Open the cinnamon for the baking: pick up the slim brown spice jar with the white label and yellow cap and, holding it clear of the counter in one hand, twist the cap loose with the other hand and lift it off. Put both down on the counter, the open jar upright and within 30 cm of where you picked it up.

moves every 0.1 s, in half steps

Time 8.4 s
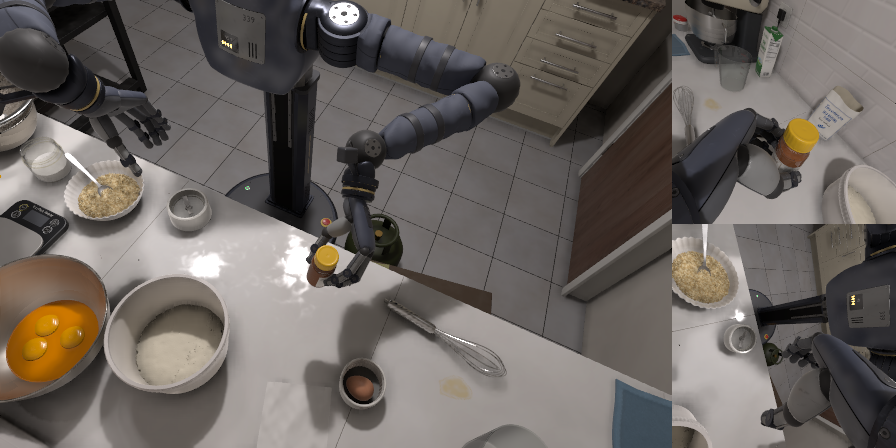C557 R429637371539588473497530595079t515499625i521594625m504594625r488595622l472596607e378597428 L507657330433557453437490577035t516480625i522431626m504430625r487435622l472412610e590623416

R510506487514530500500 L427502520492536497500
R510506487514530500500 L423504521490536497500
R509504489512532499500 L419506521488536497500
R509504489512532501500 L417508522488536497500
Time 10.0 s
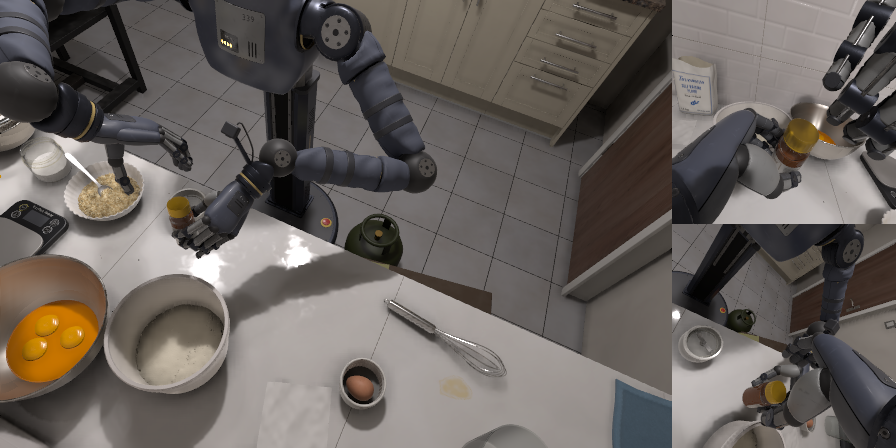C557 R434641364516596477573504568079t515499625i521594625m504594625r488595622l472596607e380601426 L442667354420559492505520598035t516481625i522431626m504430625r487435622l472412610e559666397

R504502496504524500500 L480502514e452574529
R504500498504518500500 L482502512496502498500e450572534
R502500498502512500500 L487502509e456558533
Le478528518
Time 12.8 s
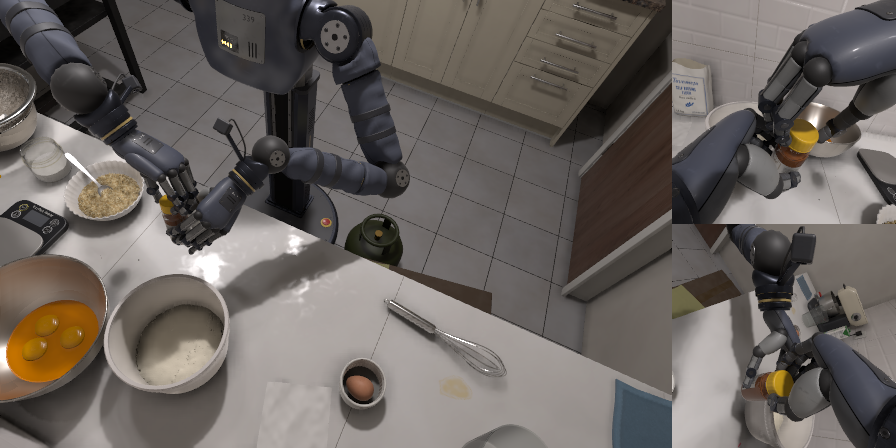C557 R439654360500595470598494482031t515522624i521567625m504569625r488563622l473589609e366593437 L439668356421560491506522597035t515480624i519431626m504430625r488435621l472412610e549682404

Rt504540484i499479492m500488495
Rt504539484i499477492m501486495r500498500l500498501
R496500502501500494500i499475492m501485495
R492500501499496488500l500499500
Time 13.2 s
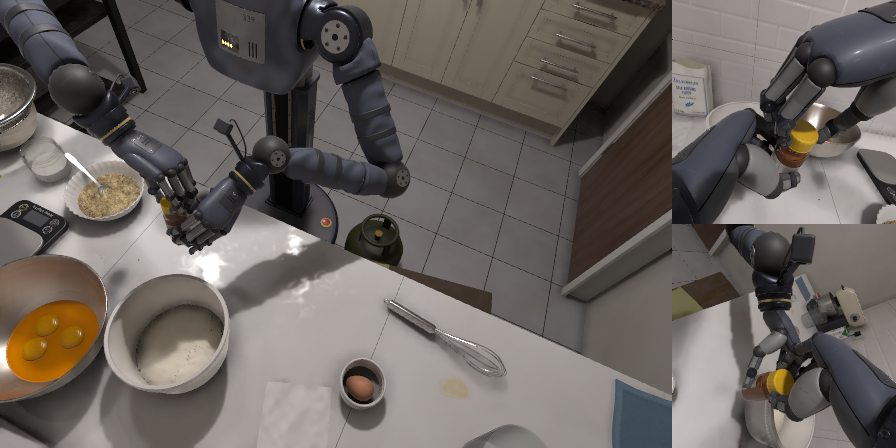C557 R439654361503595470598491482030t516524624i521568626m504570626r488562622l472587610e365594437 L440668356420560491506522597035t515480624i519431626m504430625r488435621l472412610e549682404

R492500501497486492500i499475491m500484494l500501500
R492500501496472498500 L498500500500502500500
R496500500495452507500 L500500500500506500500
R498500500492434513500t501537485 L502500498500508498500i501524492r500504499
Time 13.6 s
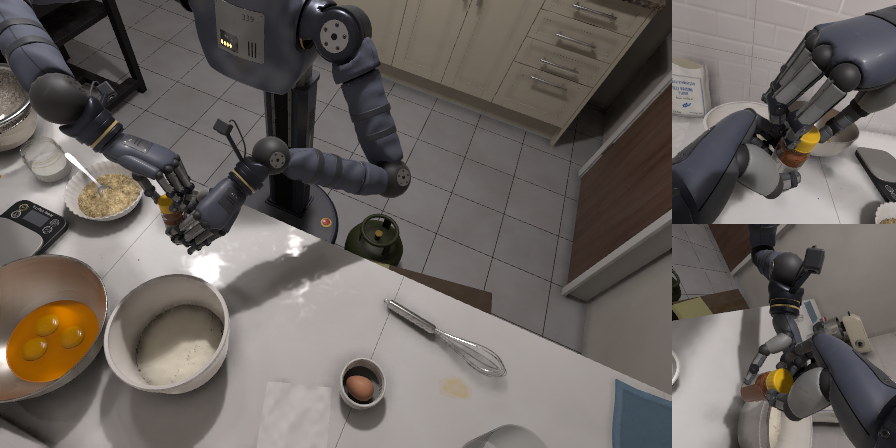C557 R437654360511594469599492509028t521526623i522569626m502569626r488561622l472587610e363602435 L439668356421560493508522597035t515481625i519431626m504431625r488435620l472412610e549681403

R498500500490418519500 L502500498502510498500
R496500500489406521500t494535486i498473490 L500498498502512498500
R496500502487400523500 L500498500502514496500
R496500502487400523500t488533486i499472489 L502498500502516496500
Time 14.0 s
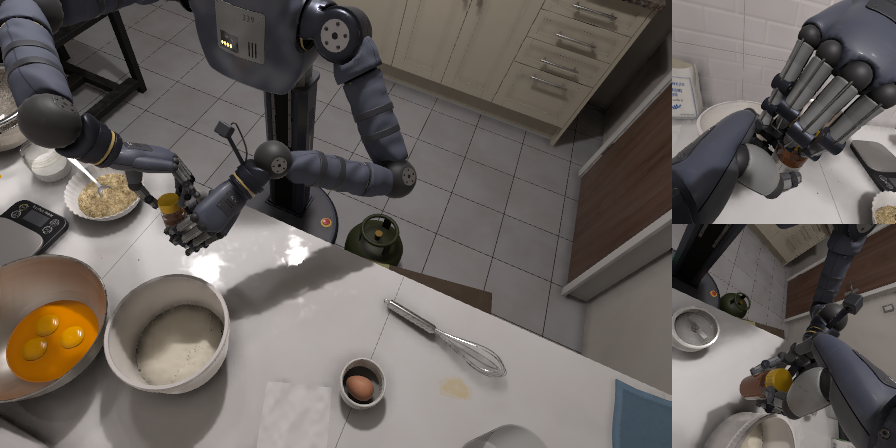C557 R437654360518594470572508569027t521526624i522569626m502569626r488561622l472587610e376608426 L439668356422562500517521596035t515481625i521432625m504431625r488435620l472412610e552678401

R498500500487400523500 L502498500502514498500
R498498498487400523500i497474490m503483493 L500498500502514498500
R498498496487400523500i496477492r500494498 L500498500500514498500
R498498496487402525500 L500500500502512498500
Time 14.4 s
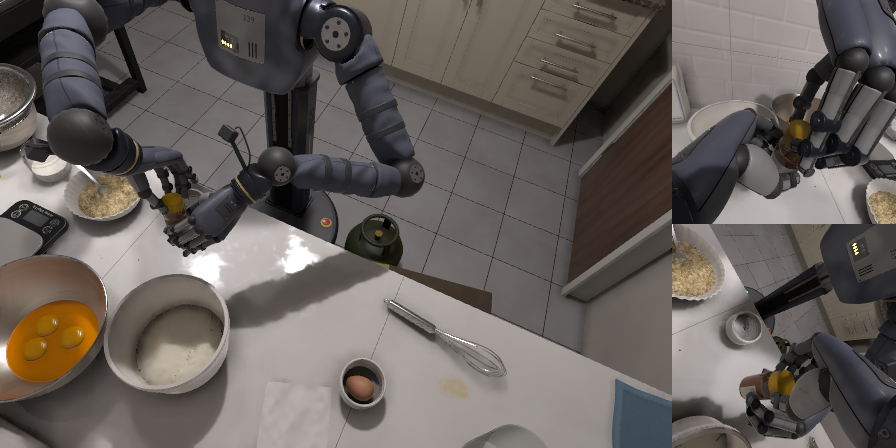C557 R437654360523595478505522597028t513524624i523566625m504570626r487561622l472587610e398607419 L439668356423564508526520594035t514481625i521432625m505430625r488434621l472412610e554673398

R498496496487402525500t503537486i498478492 L500500502502512498500
R498496496485402522500t503537485r501497499 L498498502502512498500
R500496496485402522500 L498498500502512496500
R501496494485400522500e499474506 L498500500502512496500t504458483i499522492
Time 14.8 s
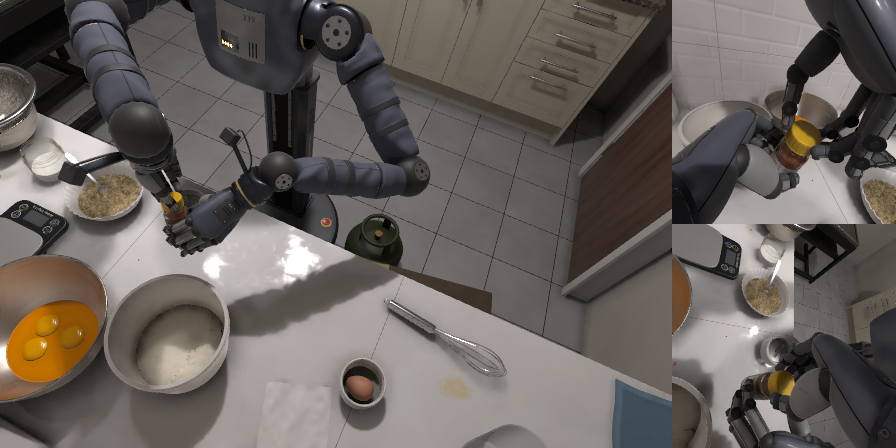C557 R437653360521597485436525573028t513524624i523565625m504570626r488561622l472587610e408603418 L439668356426565516535518592035t513481625i521432625m505430625r488434621l472412610e556669396

R500498496485400522500t504538485e477478507 L498500500502512498500
R502498496485402522500e463480510 L498500500502512498500
R504496498486402520500 L498498500502512498500t505457483r501504499
R504496498488402521500e446486514 L498498500502512498500
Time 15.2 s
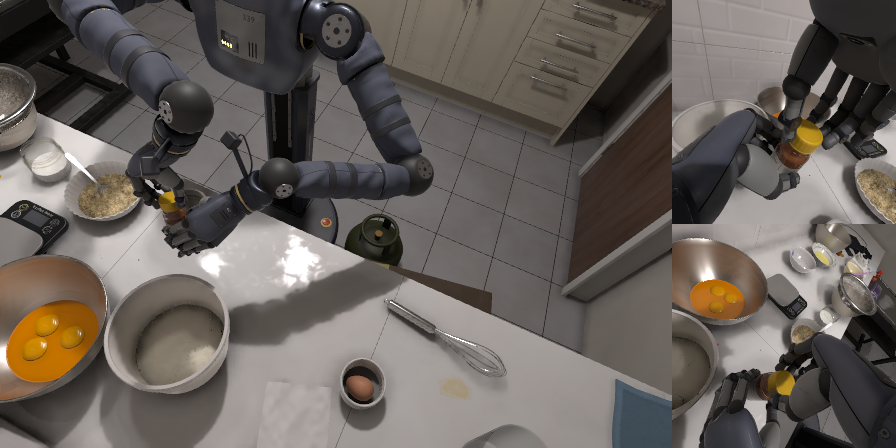C557 R437653359514598489402515508028t514524624i523565625m504569625r488560621l472587610e402598420 L439668356429566523543516589035t514481624i520431625m505431625r488434620l472412610e557665394

R504498500488400521500e436504511 L498498500502512498500
R504498500488402519500t504538485e432506514 L498500498502512498500
R504498502488402519500e427508518 L498500498500512498500
R504498504488402521500e425510521 L498498500500512498500
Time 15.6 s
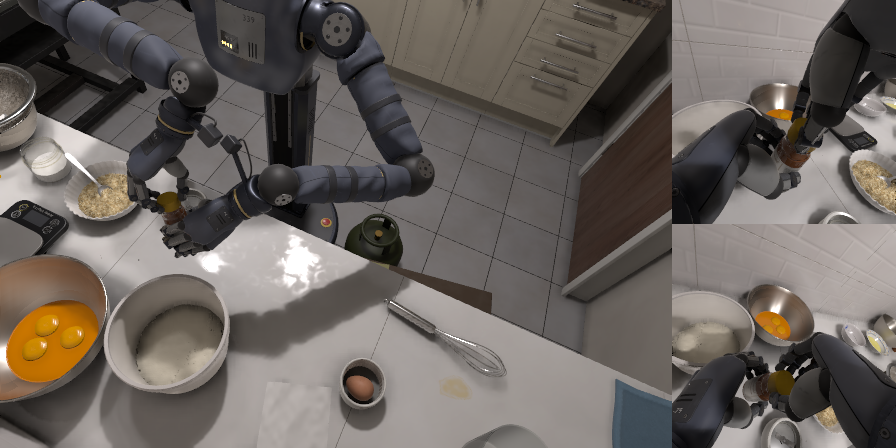C557 R438653359507599488421498439028t514523624i523565625m504569625r488560621l472587610e389599423 L439668356432567530551514585035t515481624i520431625m505431625r488434620l472412610e556663392

R504500504488402521500 L500500500502512498500
R502500504490404519500 L500504498502512498500
R502500504490410519500t504538484i497478491m501484494 L500506498502512498500
R500500504490420517500 L500504498500510498500
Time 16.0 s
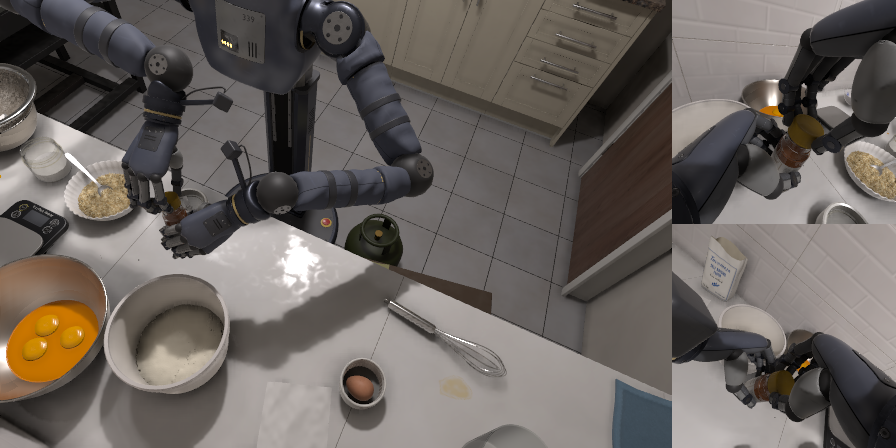C557 R439653360502598482479483404028t514523624i522565625m504569625r488560621l472587610e373600430 L439669356436568536558512580035t515481624i520431625m505431625r488434620l472412610e555662390

R498502504493438511500 L500502498500508498500
R498502502495456507500 L500502498500506500500
R498502500498478504500 Lt504458484i500523492m500514495r500503500
L502500500
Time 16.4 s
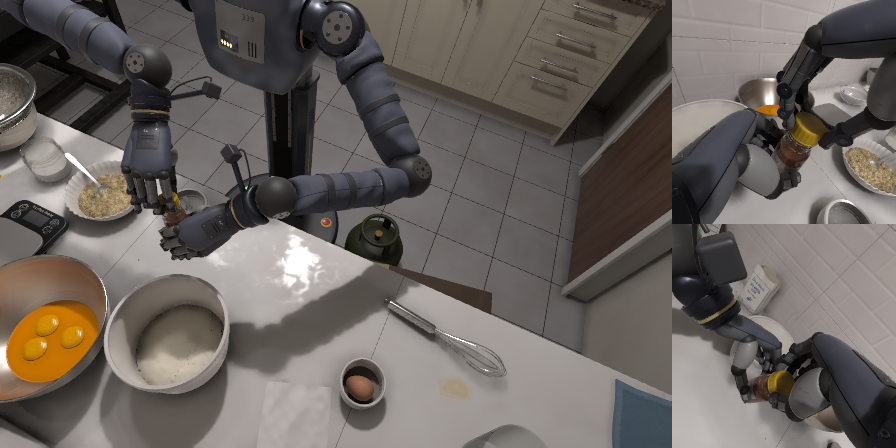C557 R438653360501598479507479402028t515524624i522565625m504569625r488560621l472587610e366601434 L439670356438568538561512578035t516481624i521431626m504431625r488434621l472412610e554662389

Rt505538484
hold
R498498502500500500500t504535487i498479492
R498492504t502527491i498483494m501487495r500499500 L502502500
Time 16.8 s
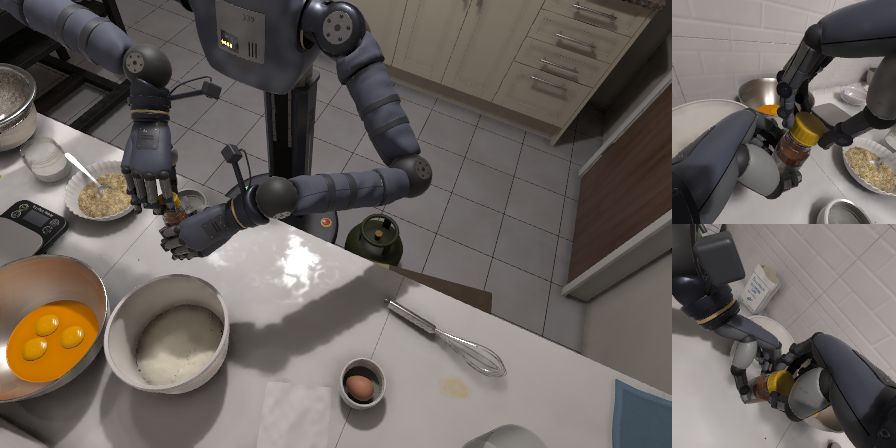C557 R438653360502598479507479402028t516524624i522566625m504569625r488560621l472587610e366601434 L439670356438568538561512578035t517481624i521431626m504431625r488435621l472412610e554662390

R498482504t502527492 L502506498
R497474506r499500500 L502506498
R499470508r500501500 L502504498502500500500
R511476509502500502500 L515504496502494502500
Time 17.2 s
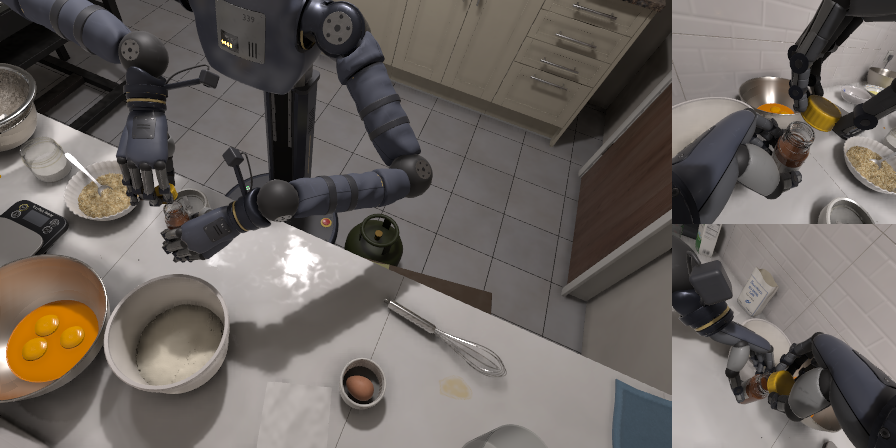C557 R438648361502598479507479402029t516523624i522565625m504569625r487560621l472587610e365598435 L439671355438568539561512578035t516481624i521431625m504431625r488435621l472412610e555662390

R525486511504500502500i498484495r500499500 L532502488504488504500
R543506513504500502500 L557504478505480507500
R551528514506500503500 L576506469507474509500
R549550512505500505500 L589508462509472511500t501458484i499523492r500503500
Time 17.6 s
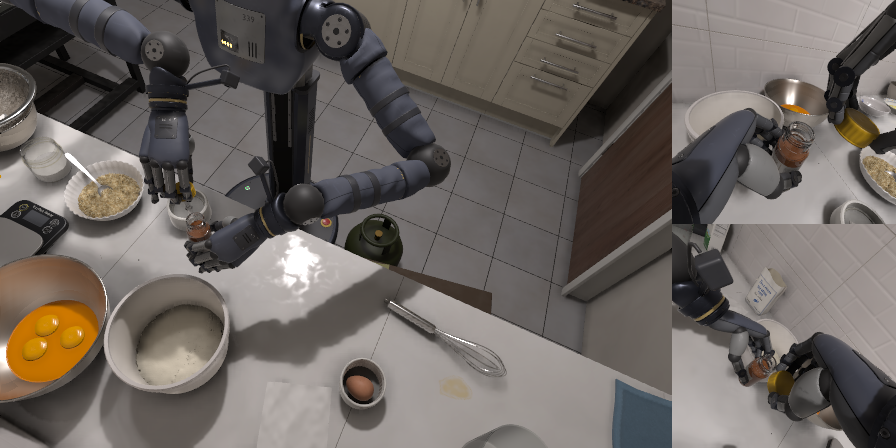C557 R447650364499599483507483402029t516523624i522566625m504569625r487560621l472587610e371597432 L452672350428563530547511588035t516481624i521431625m504431625r488435621l472412610e565659396

R543564509505500505500r500501500 L593508461509470511500
R537572508507500505500 L595508459509472509500
R533574508507500505500 L597508461509476507500r500505499
R532576506505500505500r500499499 L597508461507478507500
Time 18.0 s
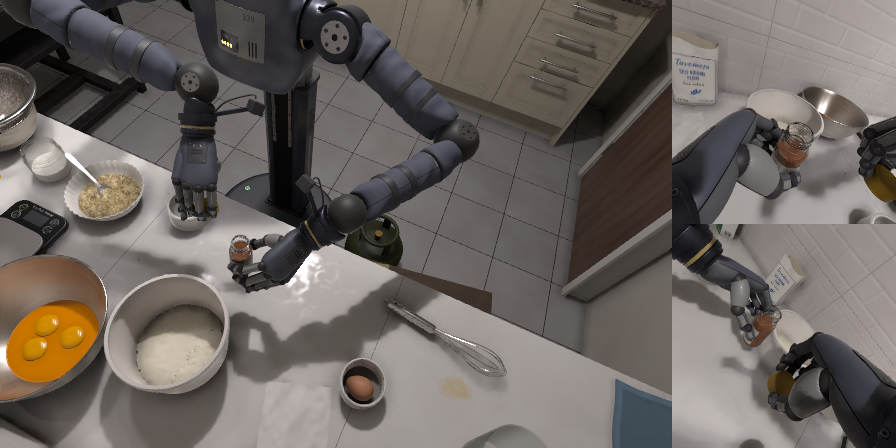C557 R455666366496599488508488401029t516523624i522566625m504569625r487560621l472588610e379603425 L473674340419556519528507596035t515481624i521431625m504431625r488435622l472412610e579650405

R532576506505500505500 L597508461507478507500
R528576505505500505500e531554477 L597508461507480505500
R526578505505500505500i498483494r500498500e522578480 L597508463506484503500
R520580504508500503500e520594484 L595512465504486502500
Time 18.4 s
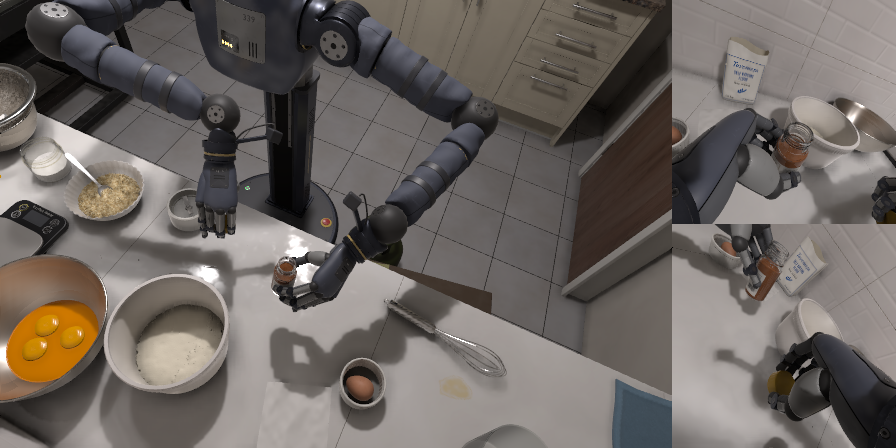C557 R460681367493599492508492401029t516523624i521566625m504569625r487560621l472588610e386615420 L491675333416552511515504599035t515481624i521432625m504431625r488435622l472412610e586640413

R518580504508500503500e517596492 L593522467504486502500e512526536
R512578503505500505500t501528491r500501500e516596498 L586542472504488502500e497576540
R512574503505500505500e516594504 L575562475504488502500e481604540
R508560501505500505500e515578508 L553574480502490500500e466610534
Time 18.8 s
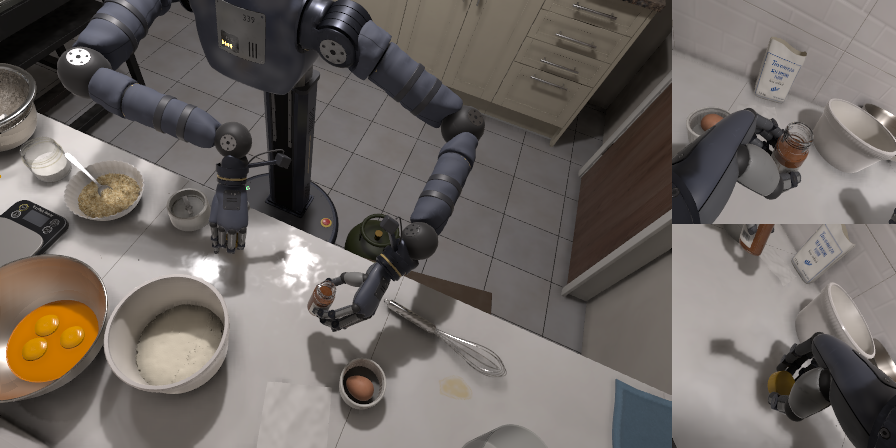C557 R463697367490599497508498400029t515523624i521566625m504569625r487560621l472588610e390636420 L510684326414551504506502600035t515481624i521432625m504431625r488435622l472412610e586653421

R504550500504500504500i499484495m502488496r500499500e515564510 L529580489500492500500e459596525
R502536500502500502500e511546509 L513566495e466566514
R502526502502500500500e507532507 L506546497e467554510
R502520502502500500500e505528507 L504532498e461558509
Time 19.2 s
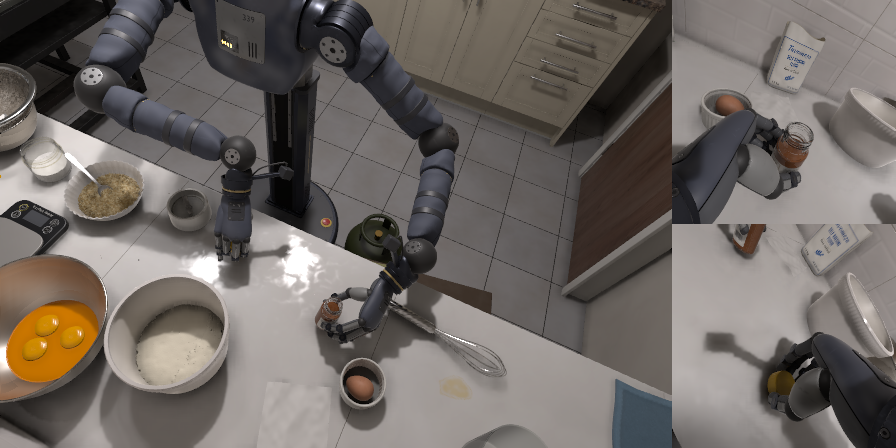C557 R464706368487599500508501400029t515523624i521566625m504569625r487560621l472588610e393646422 L515699324414551501502502600035t515481624i521432625m504431625r488435622l472412610e578670425

R502518502e505526507 L504526500e458556511
Re504516504 L502514500e471534507
Le490512501
R498504500t503532489i499482493m501487495
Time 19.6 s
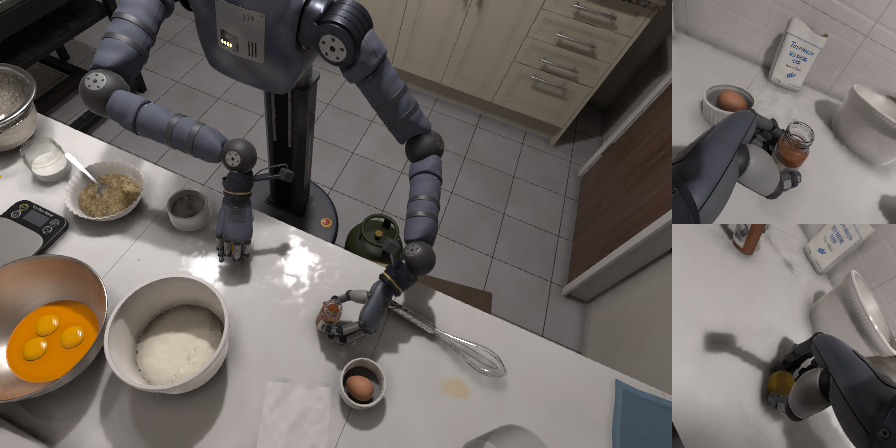C557 R464708368488599500508501400029t515523624i521566625m505569625r487560621l472588610e393650423 L515701324414551501502502600035t516481624i521431625m504431625r488435622l472412610e572678426

Rt502528491i499483494m501488496r501500500 L500504500r501506498
Rt502523494i499487496m501491497 Lt501467490i499518495m500511497r501504499
R500502500t500508498i500496499m500497499r500500499 Lt500488498i499506499m500504499r500501500l500499500
R500500500t500499500i500501500m500501500r499501500e500510504 L500502500t500501500i500499500m500499500r500499500
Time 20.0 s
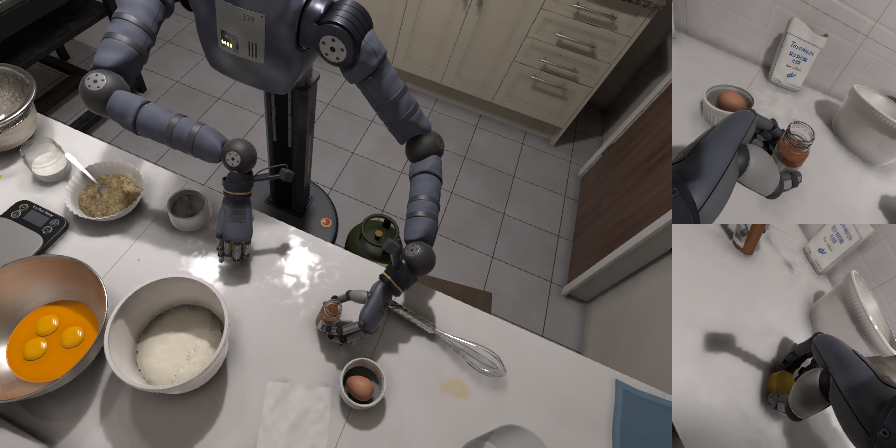C557 R464708368487599500508501400031t515522624i521566625m504569625r488560621l472588610e393650423 L515701324414551501502502600036t516482625i521431626m504430625r488435622l472412610e572678426

Rt500498500i500502500m500502500r499502500l500502499e502512504 Lt500502500i500498500m500498500r500498500l500498499
Rt500497500i499503500m500503500r500504500l500504499 Lt499503500i500497500m500497500r500496500l500497499
Rt500497500i500505500m500504500r500505500 Lt499503500i500496500m500496500r500495500l500496499
R500498500t500489500i500516500m500511500r499519500l500511496 L502498500t499509500i500489500m500489500r500488500l500490496
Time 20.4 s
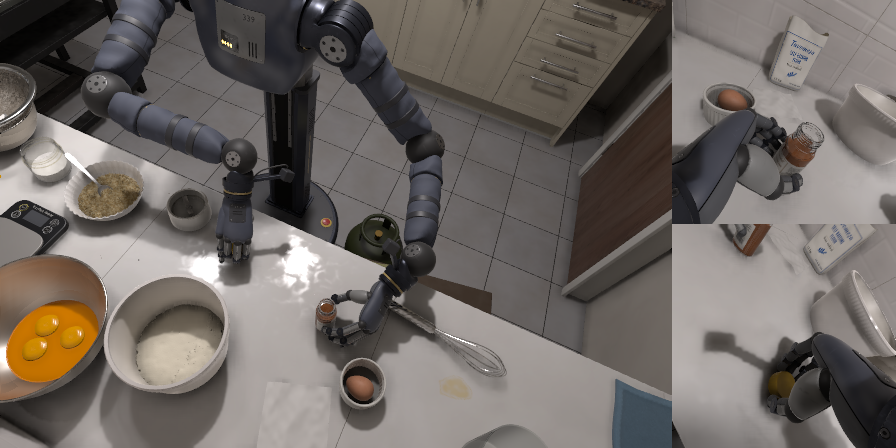C557 R464708368487599500508501400038t515518624i521570625m504573626r487565621l472590609e393652423 L515702324414551501502502600044t516485625i521426626m504426625r488430622l472408608e572678426

R498482500t500488500i500523500m500514500r500518501l499513494 L512490499t499511500i500485500m500486500r500482500l500490496e502498502
R498460500l500511495 L528480499t499508500r500484500l500492496e504498504
R497436508494500497500i500506500r501510500l500505498 L544466501l500496498e512490503
R496420518485500494500i500498500l500501500 L552450500m500498500l500499499e522478503
